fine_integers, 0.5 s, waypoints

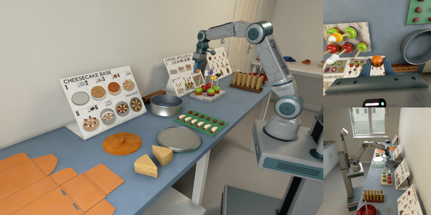R 564 -302 218, 12 -5 -99, 34 94 0, 34. Base. Camera 387 1042 544, 27 -87 -42, -95 -31 3
56387,-30169,21783,5268,29648,-414,3414,0,0,0

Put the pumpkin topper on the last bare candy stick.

55073,-38790,22383,5274,29636,-447,2,-7,0,-5
